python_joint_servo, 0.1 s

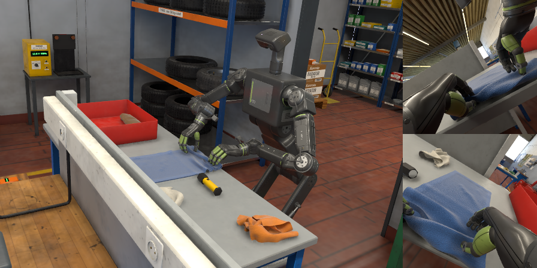R joints 42 36 -62 122 21 -82 73, 446 -79 875, 4 18 -98, 100 -1 4, 36, tips 15 21 125, 21 72 125, 4 72 125, -13 73 122, -28 75 110. L joints 23 40 -79 125 -51 -72 95, 414 71 872, 68 -18 -71, -72 0 -69, 3, tips 15 -38 124, 21 -57 125, 4 -55 125, -12 -52 122, -28 -53 109. Torso joints 431. Base. Camera 1439 1481 1670, -52 -78 -36, -84 53 8
right.servo_j([0.727, 0.634, -1.075, 2.127, 0.370, -1.438, 1.267])
right.gripper.move(0.036)
right.move_thumb(0.015, 0.021, 0.125)
right.move_index(0.021, 0.072, 0.125)
right.move_middle(0.004, 0.072, 0.125)
right.move_ring(-0.013, 0.073, 0.122)
right.move_little(-0.028, 0.075, 0.110)
left.servo_j([0.407, 0.695, -1.372, 2.182, -0.882, -1.248, 1.655])
left.gripper.move(0.003)
left.move_thumb(0.015, -0.038, 0.124)
left.move_index(0.021, -0.057, 0.125)
left.move_middle(0.004, -0.055, 0.125)
left.move_ring(-0.012, -0.052, 0.122)
left.move_little(-0.028, -0.053, 0.109)
torso.move(0.431)
base.move(0.000, 0.000, 0.000)

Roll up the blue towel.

right.servo_j([0.725, 0.634, -1.076, 2.127, 0.367, -1.438, 1.268])
right.move_thumb(0.015, 0.022, 0.124)
right.move_index(0.021, 0.073, 0.125)
left.servo_j([0.400, 0.702, -1.369, 2.214, -0.850, -1.264, 1.630])
left.gripper.move(0.000)
left.move_thumb(0.016, -0.053, 0.118)
left.move_index(0.021, -0.048, 0.122)
left.move_middle(0.004, -0.051, 0.123)
left.move_ring(-0.012, -0.051, 0.122)
left.move_little(-0.027, -0.053, 0.109)
